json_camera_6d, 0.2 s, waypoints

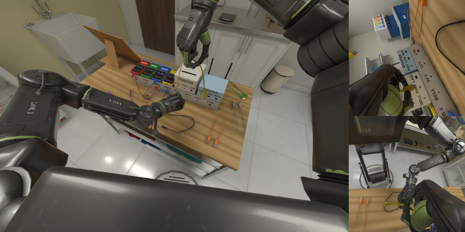R 76 -164 377, 32 49 81, -82 58 -2, 0, tips 18 38 107, 19 51 108, 7 45 63, -10 43 56, -22 42 51. L 8 -91 600, 5 -55 84, -100 -2 4, 1, tips 17 -34 106, 19 -56 108, 6 -45 63, -10 -42 57, -22 -41 51. Base. Head 7 57. Camera 603, 0 -54 -84
{"right": {"position": [0.076, -0.164, 0.377], "rotation": [0.480, 0.656, -0.583, -0.816, 0.578, -0.021], "gripper": 0.000, "thumb": [0.018, 0.038, 0.107], "index": [0.019, 0.051, 0.108], "middle": [0.007, 0.045, 0.063], "ring": [-0.010, 0.043, 0.056], "little": [-0.022, 0.042, 0.051]}, "left": {"position": [0.008, -0.091, 0.600], "rotation": [0.007, 0.837, 0.548, -0.999, -0.021, 0.044], "gripper": 0.001, "thumb": [0.017, -0.034, 0.106], "index": [0.019, -0.056, 0.108], "middle": [0.006, -0.045, 0.063], "ring": [-0.010, -0.042, 0.057], "little": [-0.022, -0.041, 0.051]}, "base": [0.000, 0.000, 0.000], "head": [0.122, 0.991]}

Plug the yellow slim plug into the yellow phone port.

{"right": {"position": [0.099, -0.149, 0.392], "rotation": [0.627, 0.587, -0.512, -0.678, 0.735, 0.013], "gripper": 0.000, "thumb": [0.020, 0.058, 0.093], "index": [0.023, 0.033, 0.093], "middle": [0.007, 0.045, 0.063], "ring": [-0.010, 0.043, 0.056], "little": [-0.022, 0.042, 0.051]}, "left": {"position": [0.007, -0.093, 0.598], "rotation": [0.016, 0.877, 0.479, -0.998, -0.012, 0.054], "gripper": 0.000, "thumb": [0.020, -0.055, 0.093], "index": [0.023, -0.037, 0.094], "middle": [0.006, -0.045, 0.063], "ring": [-0.010, -0.042, 0.056], "little": [-0.021, -0.041, 0.051]}, "base": [0.000, 0.000, 0.000], "head": [0.122, 0.991]}
